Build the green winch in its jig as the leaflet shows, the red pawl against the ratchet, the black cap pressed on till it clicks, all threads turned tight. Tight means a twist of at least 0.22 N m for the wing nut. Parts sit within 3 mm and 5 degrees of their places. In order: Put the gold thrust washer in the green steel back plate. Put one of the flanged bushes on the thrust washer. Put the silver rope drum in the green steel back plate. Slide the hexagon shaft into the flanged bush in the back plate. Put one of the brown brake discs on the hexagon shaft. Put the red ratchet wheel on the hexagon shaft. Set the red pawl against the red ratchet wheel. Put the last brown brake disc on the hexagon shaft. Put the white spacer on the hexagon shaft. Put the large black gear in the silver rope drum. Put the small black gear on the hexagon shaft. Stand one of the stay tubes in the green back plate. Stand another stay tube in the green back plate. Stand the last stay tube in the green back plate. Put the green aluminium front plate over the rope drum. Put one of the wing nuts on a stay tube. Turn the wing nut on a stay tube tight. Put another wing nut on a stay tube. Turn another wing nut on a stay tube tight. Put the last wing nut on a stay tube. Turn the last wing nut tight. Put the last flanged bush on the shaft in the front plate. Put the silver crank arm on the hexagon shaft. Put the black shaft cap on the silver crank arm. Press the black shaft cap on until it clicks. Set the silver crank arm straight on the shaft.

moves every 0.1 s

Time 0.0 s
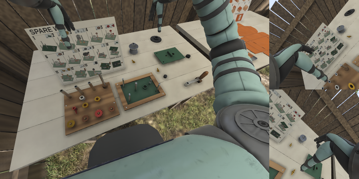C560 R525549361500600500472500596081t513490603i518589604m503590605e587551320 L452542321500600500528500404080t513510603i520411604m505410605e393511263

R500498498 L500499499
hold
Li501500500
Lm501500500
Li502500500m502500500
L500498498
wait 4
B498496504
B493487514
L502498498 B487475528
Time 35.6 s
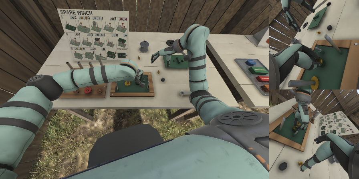C560 R543596350500600500405500532081t513490603i518589604m503590605e587600296 L511615332500600501452501412009t512472605i520450605m505450605e428569288

L499511499
L499513498m500499501
L499512499
L498512498i500499501
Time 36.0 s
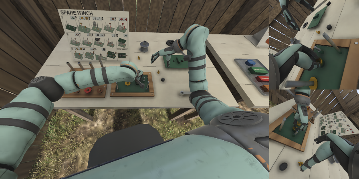C560 R543596351500600500405500532081t513490603i518589604m503590605e587600297 L511616333501600502452502412009t512473605i520451604m505451604e428570288

L498512498t501498500m500497502
Lt501497500
Li501498502
Lt502497499m500496502
Lt502497499
Lt502496499
Ri501500500 Lt502496499i501497502
Rm501500500 Lt502495499i501496502m501496502
Ri502500500m502500500 Li501496501
Li501495501
Lt502494498i501495501
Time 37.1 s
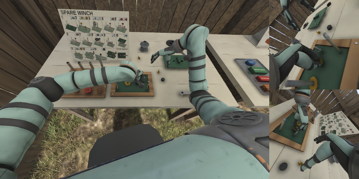C560 R543596351500600500405500532081t513490603i520589604m505590605e587600297 L511616333501600502452502412010t513473605i520451605m506450605e428570288

Li501495501
Li501495501
Li501495501
L499509498t501500498i501488501m500491501
L499501499t501507498i501481500m500483501
L499496499t501514499i500475500m500478501
L500494499t500513501m500480500
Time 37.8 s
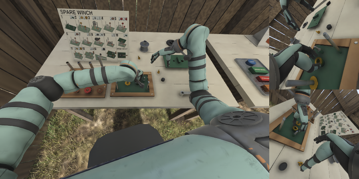C560 R543596351500600500405500532081t513490603i520589604m505590605e587600296 L510616332500600501452501412031t514478603i521434605m506435606e428570287

L499492498i499498500m500496499
L499492497t499504501i500506500m500505499
L499486498m500507500
L499477499i500504500
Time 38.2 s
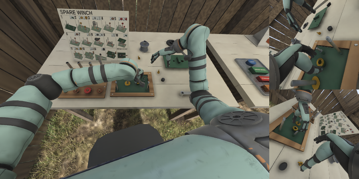C560 R543596350500600500405500532081t513490603i520589604m505590605e587600296 L510612332500600501452500412042t513487604i520433605m506432605e428567288

L500470499
L500465499m500501500
L499464499
L499469498
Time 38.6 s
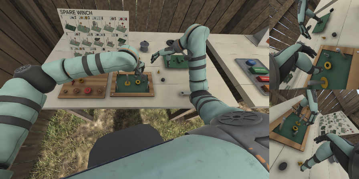C560 R543596350500600500405500532081t513490603i520589604m505590605e587600296 L510598332500600500452500412040t513487604i520435605m505434605e427559290

L500477498
L499487499
L499494499
hold
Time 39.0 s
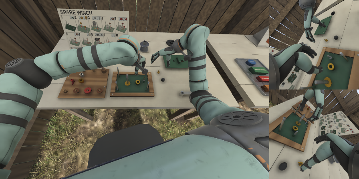C560 R543596350500600500405500532081t513490603i520589604m505590605e587600296 L510591332500600500452500412040t513487604i520435605m505434605e427554291

hold
hold
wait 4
B503501505
B511506518
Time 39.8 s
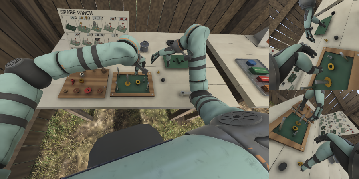C560 R542596350500600500405499532081t513490603i520589604m505590605e586600296 L510591332500600500452500412040t513487604i520435605m505434605e427554291

B521512535
B530517550
R494500503 B535520558
B535520558
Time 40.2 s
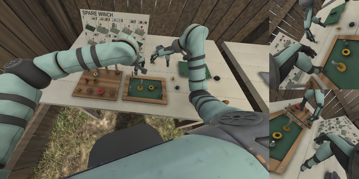C560 R542596351500600500405500532081t513490603i520589604m505590605e586600296 L509592332500600500452500412040t513487604i520435605m505434605e426555291

B530518551
B522513537
B511506519
hold
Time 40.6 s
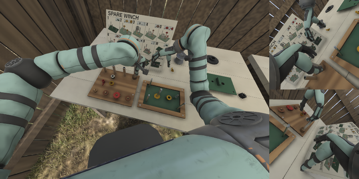C561 R544596349500600500405500532081t513490603i520589604m505590605e590600294 L511592331501600500452500412040t513487604i520435605m505434605e430554289

hold
hold
hold
hold
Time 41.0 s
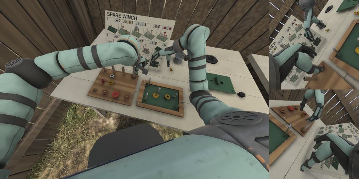C560 R542596351499600500405499532081t513490603i520589604m505590605e586600296 L510592332500600500452500412040t513487604i520435605m505434605e427555291

hold
hold
hold
R500498498
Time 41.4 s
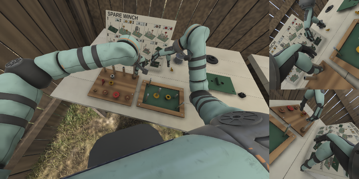C560 R543596350500600500405500532081t513490603i520589604m505590605e587600296 L510592332500600500452500412040t513487604i520435605m505434605e427554291

hold
hold
hold
hold
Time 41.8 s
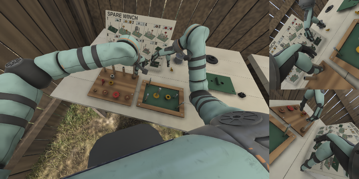C560 R542596350500600500405500532081t513490603i520589604m505590605e587600296 L510592332500600500452500412040t513487604i520435605m505434605e427554291

hold
R502494498t500502501i500495501m500497500
R504490499500501500500t500508501i500489501m500492500
R510491500500504500500t500512501i500486501m500488500
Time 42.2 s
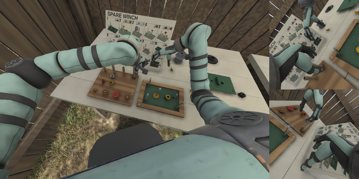C560 R543594350500600500406500533081t513492604i520583605m505586605e588599296 L510592332500600500452500412040t513487604i520435605m505434605e427554291

R518494501500506500500t500511501i500489500m500488500
R526496504500509500500t500509500i500489500m500488500e508499495
R532497509500511500500t500505499i500489500m500488500e507500496
R534498514500511500500t500503498i500496500m500489500e506498498
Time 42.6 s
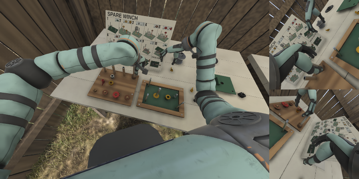C560 R554593353499600500411499545052t513505605i520568606m505571605e593598294 L510592332500600500452500412040t513487604i520435605m505434605e427554291

R535498519500511499500t500508500i500496500m500495500e503496502
R536498524500512499500t500500499m500499500e498494507
R536498528501512499500t501513499i499490498m500494498e495492511
R535498532501511499500t500501500i500499500m500498500e491489516
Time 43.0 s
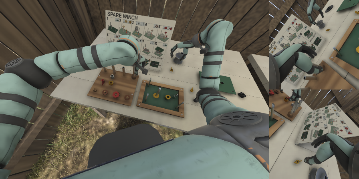C560 R570593364499600500420499560041t513510604i520562605m505564605e593595297 L510592332500600500452500412040t513487604i520435605m505434605e427555291

R534498535501511499500t500505500e488486521
R532498538501511499500e488482524
R530499538501510499500e489477524
R525504533501508499500 L499498499
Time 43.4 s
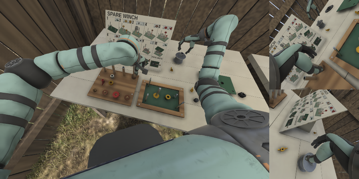C560 R585593381498600499430499572037t513514604i520564606m505563605e589587306 L510592332500600500452500412040t513487604i520435605m505434605e427554291

R519510527501506498500
R512515517501504498500
R505517508501503499500
R501513503
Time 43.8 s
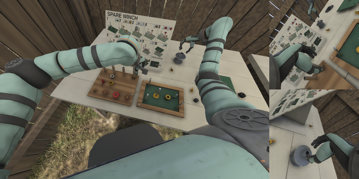C560 R591600389499600499435500576036t513515604i520564606m505563605e588582309 L510592332500600500452500412040t513487604i520435605m505434605e427554291

R500506500
R499501498
hold
hold
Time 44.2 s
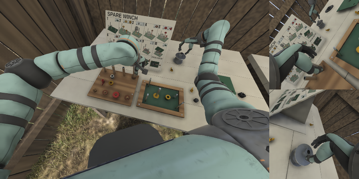C560 R591603390500600500435500576036t513515604i520564606m505563605e588583309 L510592332500600500452500412040t513487604i520435605m505434605e427554291

hold
hold
hold
R498498498
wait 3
R500497498500502500500
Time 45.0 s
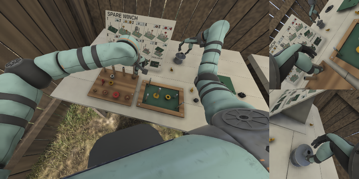C560 R591603390500600500435500576036t513515604i520564606m505563605e587584309 L510592332500600500452500412040t513487604i520435605m505434605e427554291

R500498498500504499500
R500505498500505499500
R499511498500504500500
R499511499
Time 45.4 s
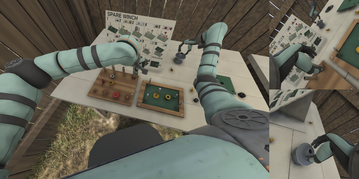C560 R591606390500600500440500580036t513515604i520564606m505563605e587586307 L510592332500600500452500412040t513487604i520435605m505434605e427554291

R500508499
hold
R499499498
hold
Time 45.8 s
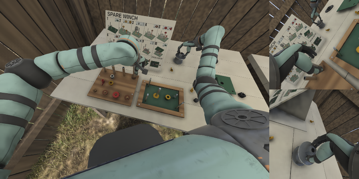C560 R591608390500600500441500580036t513515604i520564606m505563605e587587307 L510592332500600500452500412040t513487604i520435605m505434605e427554291

hold
Rt500502500i500496500m500497500
Rt500504500i500494500m500495500
Rt500504500i500494500m500495500
Rt499504500i500494500m500495500
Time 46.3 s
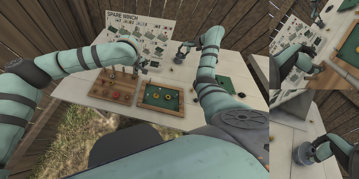C560 R591608390500600500441500580028t513518604i520558606m505559605e587587307 L510592332500600500452500412040t513487604i520435605m505434605e427554291

Rt499504500i500494500m500495500
Rt500504500i500494500m500495500
Rt500504500i500498500m500495500
Rt500501500i500497499m500499499
Rt501512497i499491497m500494497
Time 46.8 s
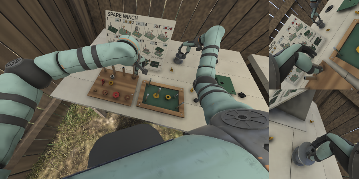C560 R591608390500600500441500580021t513521605i520554606m505555606e587587307 L510592332500600500452500412040t513487604i520435605m505434605e427554291

Rt503524491i498486495m499488494
Rt504532486i497482493m499484493
Rm499485493
Rt503531486i497481493m500484493
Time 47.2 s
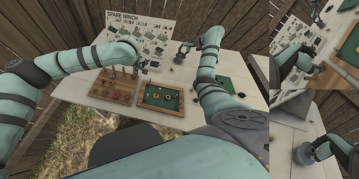C560 R591608390500600500440500580018t513523604i520553606m505553605e587587307 L510592332500600500452500412040t513487604i520435605m505434605e427554291

hold
Rm499485493
hold
R499495498
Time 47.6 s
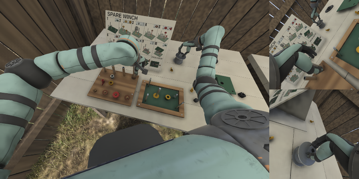C560 R591608389500600500441500580018t512522604i520552606m505553605e587587307 L510592332500600500452500412040t513487604i520435605m505434605e427554291

R499491499
R499480499
R499469498
R499460497
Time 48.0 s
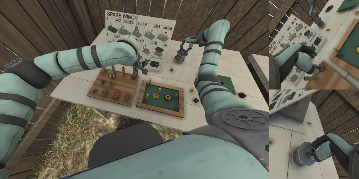C560 R591600389500600500441500580018t512523604i520553606m505553605e588584307 L510592332500600500452500412040t513487604i520435605m505434605e427554290

R499458497
R499463498e498483509
R499471498e497486508
R499481498
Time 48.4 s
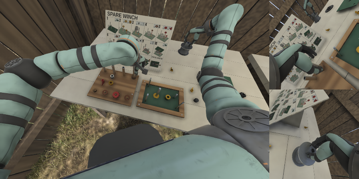C560 R592587389500600500441500580018t512523604i520553606m505553605e588578311 L510592332500600500452500412040t513487604i520435605m505434605e427554290

R499489498
R499493498
hold
hold
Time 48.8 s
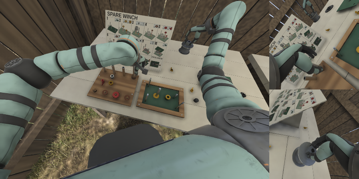C560 R592586389500600500441500580018t512523604i520553606m505553605e588577312 L510592332500600500452500412040t513487604i520435605m505434605e427554290

hold
hold
hold
B497497493
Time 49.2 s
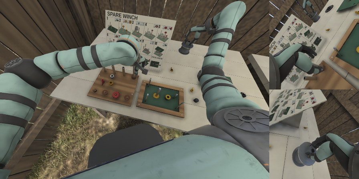C560 R592586389500600500440500580018t512523604i520553606m505553605e588577312 L510592332500600500452500412040t513487604i520435605m505434605e427554290

Rt505532486 B492491479
B486485465
B480480453
R504497496 B475476443
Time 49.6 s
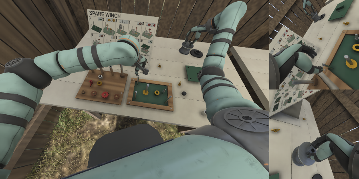C561 R592586389500600500441500580018t512523604i520553606m505553605e585577313 L511592331500600500452500412040t513487604i520435605m505434605e425554289

B472473434
B470472430
B469471428
B470472430
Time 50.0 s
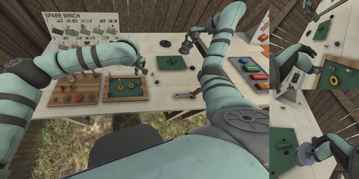C560 R591586389500600500441500580018t512523604i520553606m505553605e583577314 L510592331500600500452500412040t513487604i520435605m505434605e422554289

B472474435
B475477442
B480480452
B485485465
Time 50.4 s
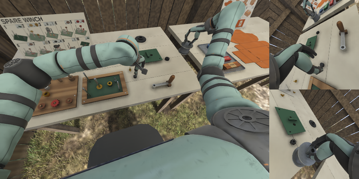C560 R591586390500600500440500580018t512522604i520553606m505553605e584577314 L509591332499600500452500412040t513487604i520435605m505434605e423554290

B491492480
hold
hold
hold
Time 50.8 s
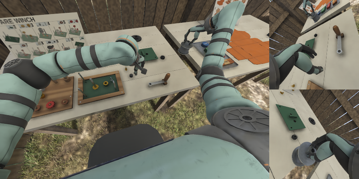C560 R591586390500600500440500580018t512523604i520553606m505553605e588577312 L509592332500600500452500412040t513487604i520435605m505434605e427555290

hold
hold
hold
hold
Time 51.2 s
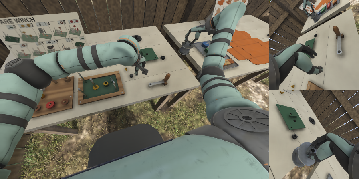C560 R591586389500600500441500580018t512523604i520553606m505553605e588577312 L510592332500600500452500412040t513487604i520435605m505434605e426554290

hold
hold
hold
hold
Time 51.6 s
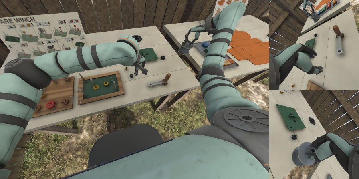C560 R591586389500600500440500580018t512523604i520553606m505553605e588577312 L510592332500600500452500412040t513487604i520435605m505434605e427554290

hold
hold
hold
hold
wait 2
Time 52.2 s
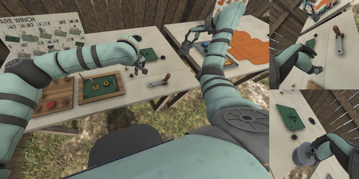C560 R591586389500600500441500580018t512523604i520553606m505553605e588577312 L510592332500600500452500412040t513487604i520435605m505434605e427554290

R499495497
hold
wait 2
R498492497 L497498498
R495488496 L493498498500501500500
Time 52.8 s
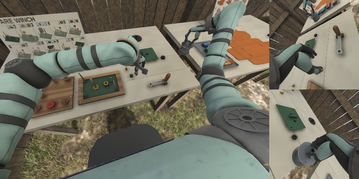C560 R591585389500600500441500580018t512523604i520553606m505553605e588576312 L510592332500600500452500412040t513487604i520435605m505434605e426554290

R489481493500501500500 L483498498500502500500
R482477490 L472498497500503500500
R473481487500502500500i497481492m500486494 L461498497500505500500
R466488483500503500500 L453499498500506500500
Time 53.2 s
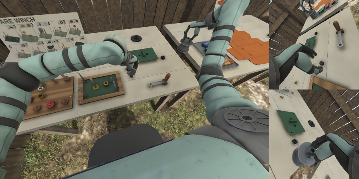C560 R584579386500600500442500582018t512522604i521552606m505553605e586578312 L498591331500600500448500415040t513487604i520435605m505434605e416556287

R461493481500503500500 L449499498500506500500
R458496480500503500500e488518495 L448498498500506500500
R458497480500503501500e487517496 L449498498500506500500
R457497480500503501500e490513496 L449498498500506500500
